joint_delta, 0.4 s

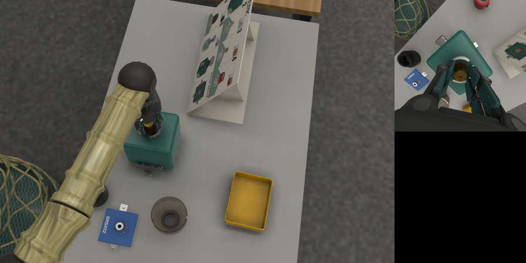R joints 113 17 77 89 112 85 -43, 748 94 211, 0 0 -100, 93 37 0, 35. Torso joints 466. Camera 868 -387 1275, 1 39 -92, 100 -3 0

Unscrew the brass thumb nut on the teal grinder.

R544490440501546456980500
